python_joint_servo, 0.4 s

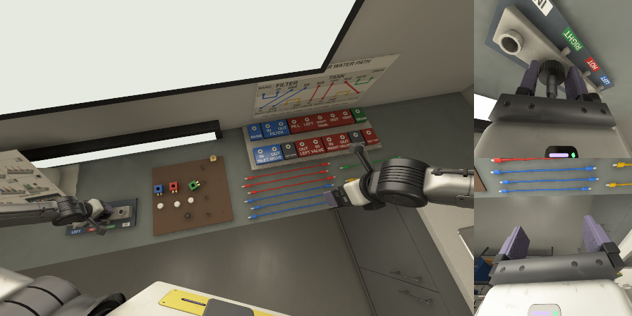R joints -46 139 18 135 84 -37 45, 370 -269 332, 7 5 -100, 52 -85 -1, 94. L joints -65 94 -11 104 51 -19 -82, 149 564 64, 0 0 -100, -80 59 0, 48. Torso joints 613. Base. Head 12 69. Camera 215 12 836, 36 8 -93, 21 -98 0
right.servo_j([-0.804, 2.419, 0.317, 2.358, 1.469, -0.652, 0.793])
right.gripper.move(0.094)
left.servo_j([-1.134, 1.639, -0.183, 1.816, 0.885, -0.330, -1.424])
left.gripper.move(0.048)
torso.move(0.613)
base.move(0.000, 0.000, 0.000)
head.move(0.211, 1.199)

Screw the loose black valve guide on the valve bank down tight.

right.servo_j([-0.808, 2.420, 0.317, 2.356, 1.464, -0.651, 0.797])
left.servo_j([-1.023, 1.595, -0.255, 1.814, 0.928, -0.368, -0.747])
torso.move(0.614)
